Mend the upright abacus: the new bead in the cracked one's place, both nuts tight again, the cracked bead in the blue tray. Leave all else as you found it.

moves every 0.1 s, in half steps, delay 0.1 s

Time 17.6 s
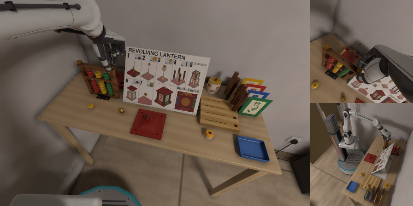C549 R449596392500600500514500599017t522547677i534586679m509586679r486557594l469555584e431517257

R501490498t501508497i499495498m499493497r500501497l501501497
Rt501510496i499494497m499492497r500500496l501501496
Rt501511497i499495498r500500496
Ri499495498r500500496l501501496
Rr500500496
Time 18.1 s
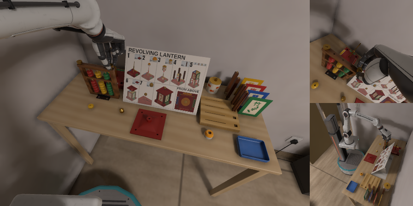C549 R449595392500600500514500599015t522548676i534584677m508584677r486557590l470556581e431517257

R501496498r500501496l501501497
R501486498m500495499r500501496l500501497
R500476500
R500470500r499501496l500501497
R499470496500498500500
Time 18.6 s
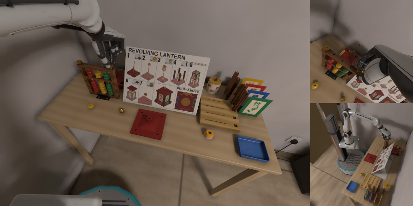C549 R449592392500600500514500599015t522548676i534584677m508584678r486558584l470558576e431517257

R495474477500494500500r499501497l500501497
R487480456500492500500
R479486428500486500500i498494499r500502498
R473494409500482500500
R472524413499480502500t501511497m500495497r500502499
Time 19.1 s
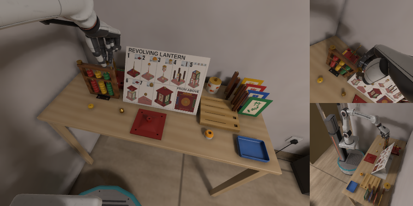C549 R446587380501600501505499600015t522548676i534585678m508584678r486560580l469559572e429515243

R470562425497478501500t501513496i499493497m500494497
R471588440497478501500t501515496i499492497m500493497
R471594448497478501500t501516495
R472596451497478501500
R471596453497480501500
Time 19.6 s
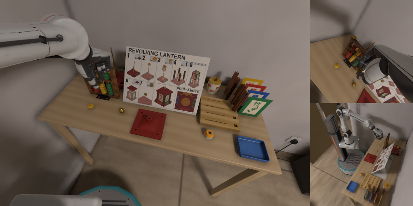C549 R438606362501600500485500599014t521548676i534584678m509584678r486561579l469559572e426515232

R471598455499480502500
R472596457499480502500
R475594460499482502500
R478590463499484502500
R483580474499488502500
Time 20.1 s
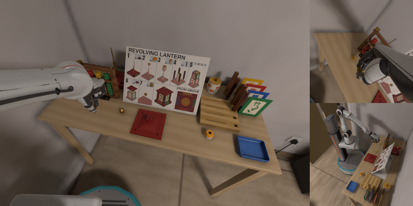C549 R430632351501600500467500595014t521548676i534584678m509584678r486561579l469559572e427514236

R490568484
R496548492499498502500
R499532497
R500514500502500501500
Rt501509498i498494499m500495498
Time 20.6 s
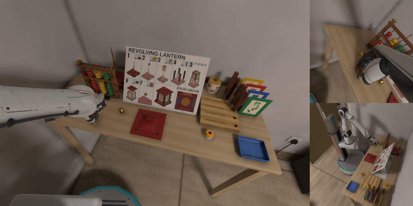C549 R428647348500600499463501593014t521548676i534584678m509584678r486561579l469559572e429515243

Rt502511497i498493498m500494497
Rt501509498i499494498m500495498
Rt501510497i499494498
hold
hold
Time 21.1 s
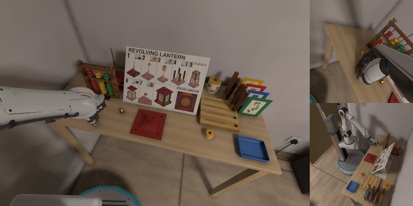C549 R428647348500600500463500593015t521547676i534584678m509584678r486561579l469559572e429515243

R502500501
hold
R500498500
hold
R500498500
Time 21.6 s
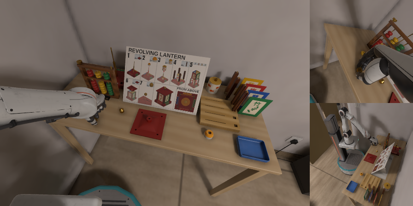C549 R428647348500600500463500593015t521547676i534584678m509584678r486561579l469559572e429515243

R500502500
R500506500
R501510498
R501510498
R501498498
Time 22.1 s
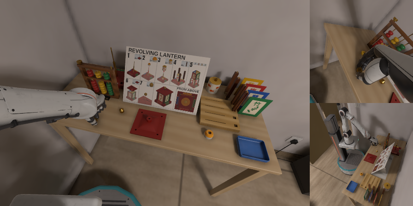C549 R428648348500600500463500593015t521547676i534584678m509584678r486561579l469559572e429515245

Rt501513497i499493498
hold
R500500500
hold
hold
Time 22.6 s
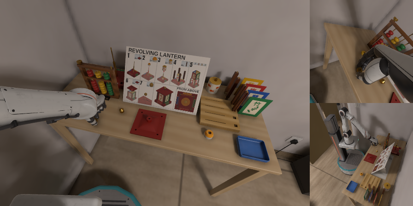C549 R428648348500600500463500593015t521548676i534584678m509584678r486561579l469559572e429515244

Rt502511497
R501500498500498500500t501505499i499497499m500498499
Rt500499500i500501500m500501500
hold
Rt500498500i500502500m500501500
R500498500t500498500i500502500m500502500
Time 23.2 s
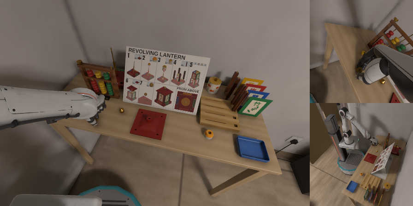C549 R428648348500600500463500593018t521546676i534585678m509585678r486561579l469559572e429515244

R500494500t500496500i500504500m500504500
R502478501t500490500i500510500m500510500r500497504l500499502
R499458502500502500500t500488500i500513500m500513500r500497509l501497508
R494440513500506500500t500491500r500497509l501498505
R486430525500508500500r500499504l501497505
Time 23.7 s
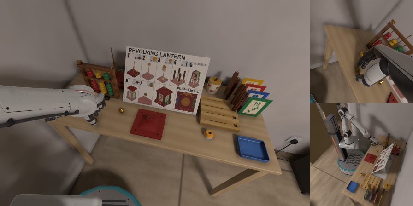C549 R428642349500600500464500593041t521535677i534597678m509597678r486558586l469557577e428514239

R477422537500510500500r500500503l501498504
R473416544500512500500r500501505
R472416548500514500500
R471412549500516500500r500500503l500500502
R471414549500516500500
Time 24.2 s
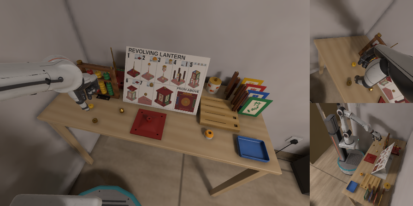C549 R421620360500600500474500597046t521532676i534600678m509600678r486558593l470555582e427514235

R471416549502516501500l500501502
R471416549502514501500
R471416549500514500500
R469418555500516500500
R470424560502516501500
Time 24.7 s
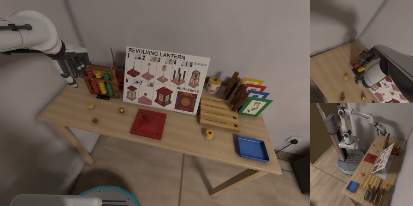C549 R413597374500600499489501599046t521532676i534600678m509600678r486557594l470555585e427515241

R471438570502514501500
R476460579502514501500
R490490583502514501500
R502514578502512501500
R508534558502508501500
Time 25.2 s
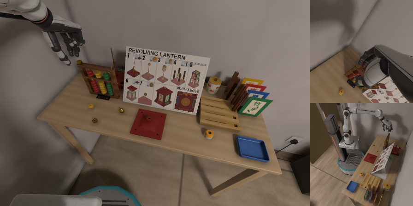C549 R407587395500600499503501600046t521532676i534600678m509600678r486557594l470555585e425518261

R508542532503504499500
R506536513
R502526501
R503514499
R503504497502500501500
